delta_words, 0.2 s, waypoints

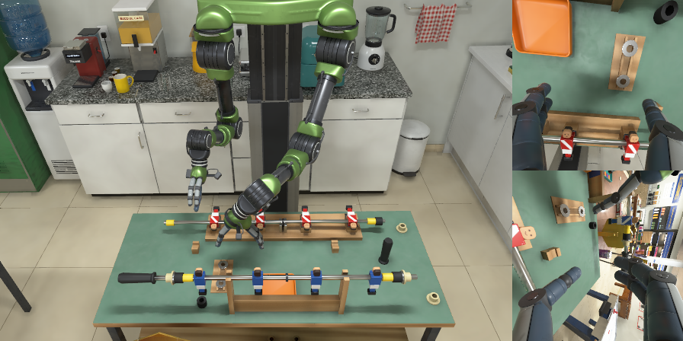R -252 982 1042, -8 49 -87, 2 -87 -49, 47, tips 0 -33 146, 12 31 146, -12 31 147. L -91 1044 911, 0 100 0, -100 0 2, 126, tips 0 75 145, 12 -74 147, -12 -74 147. Base. Camera 2022, -2 62 78, 100 3 0

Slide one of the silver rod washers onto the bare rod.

R down 27 tipaway 0 open 1i500500500m500500500 L down 27 tipaway 0 close 1t500500500i500500500m500500500 B500500500
